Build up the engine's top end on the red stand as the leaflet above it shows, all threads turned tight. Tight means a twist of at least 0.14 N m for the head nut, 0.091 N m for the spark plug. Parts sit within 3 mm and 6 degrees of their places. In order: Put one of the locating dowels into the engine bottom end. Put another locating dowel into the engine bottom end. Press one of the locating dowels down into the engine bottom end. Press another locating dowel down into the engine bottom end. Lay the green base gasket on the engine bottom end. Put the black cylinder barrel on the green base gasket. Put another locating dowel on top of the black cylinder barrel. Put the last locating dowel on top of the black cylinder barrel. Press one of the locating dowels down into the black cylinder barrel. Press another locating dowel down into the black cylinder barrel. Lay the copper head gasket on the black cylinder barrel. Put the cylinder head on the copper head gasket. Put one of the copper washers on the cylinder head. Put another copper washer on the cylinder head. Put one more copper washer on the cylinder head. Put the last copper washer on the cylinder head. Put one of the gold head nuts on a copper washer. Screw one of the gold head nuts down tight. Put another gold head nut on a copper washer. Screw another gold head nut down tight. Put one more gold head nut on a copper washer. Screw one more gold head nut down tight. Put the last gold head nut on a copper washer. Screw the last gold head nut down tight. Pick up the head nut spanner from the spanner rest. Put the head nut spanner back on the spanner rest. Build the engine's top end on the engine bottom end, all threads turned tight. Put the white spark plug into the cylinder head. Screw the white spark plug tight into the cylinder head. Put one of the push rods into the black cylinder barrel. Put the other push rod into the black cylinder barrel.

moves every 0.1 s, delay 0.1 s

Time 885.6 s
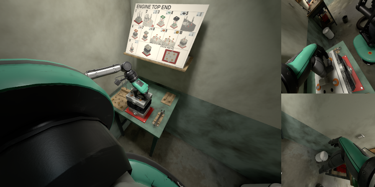C545 R644536223501600500568499573096t515488623i521606624m504606625r487607622l472604602e601550154 L499615348499600500413499549003t522466607i518442609m506455562r490458556l478458551e412560317 E543545

hold
hold
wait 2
L500502497500496500500t498485492i503515491
L498502498500492500500t500501500i500501500
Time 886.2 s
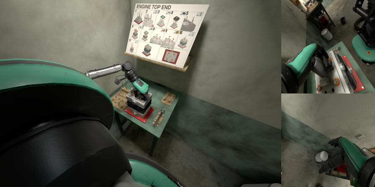C545 R644536223501600500568499573096t515488623i521606624m504606625r487607622l472604602e601550153 L499615348499600500415500552003t522466607i518442609m506455562r490457555l478458551e412560318 E543545

L498502499500493500500i500499500
L498502499t501502500i500498500
L499500499t501503500i500497500
L499498499t500503500i499497500
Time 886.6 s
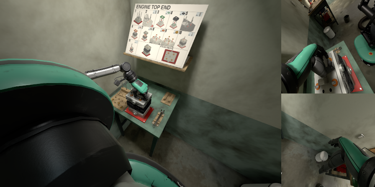C545 R644537223501600500568499573096t515488623i521606624m504606625r487607622l472604602e601550154 L498615349499600500411500545004t522467607i518441609m506455562r490457555l478458551e410560316 E543545

L499493500t498504500i499493499m500501504r500501504l500501503
L500489500t497502500i500496499m500502507
L501485500t497500500i500498499m500501508r500502506l501502506
L501484500t498499500m500500506r500501504l500501503
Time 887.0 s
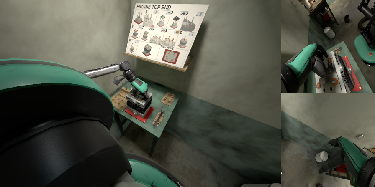C545 R644536223501600500568499573096t515488623i521606624m504606625r487607622l472604602e601550154 L498612348500600500411500545011t520472607i518435608m506456566r490458559l478459553e410559316 E543545

L500486500t498499500m500500505r500500504l500500503e499493502
L499490500r500500502l500500502
Lr500500502
Lr500500502l501500501
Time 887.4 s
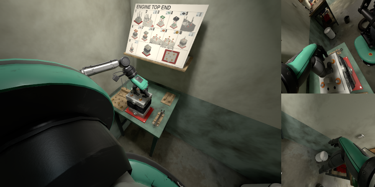C545 R644537223501600500568499573096t515488623i521606624m504606625r487607622l472604602e601550154 L498607348500600500411500545010t518471607i518435608m506457573r490459564l478460557e409557317 E543545

Lr500500502l501500501
Lr500501501
Lr500501501l500501501
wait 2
L496495504501498499500
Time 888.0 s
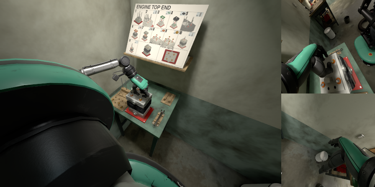C545 R644537223501600500568499573096t515488623i521606624m504606625r487607622l472604602e601550154 L498607348499600500411500545009t518470607i518435608m506457574r490460566l478461559e409557317 E543545

L492492507502496499500
L492494505
hold
hold
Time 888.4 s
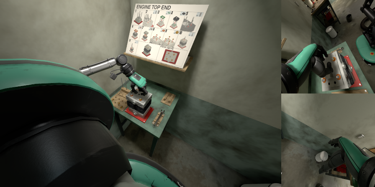C545 R644537223501600500568499573096t515488623i521606624m504606625r487607622l472604602e601550154 L496605350501600502409500542009t518470607i518435608m506457574r490460566l478461559e408559314 E543545

hold
hold
L500499500
hold
hold
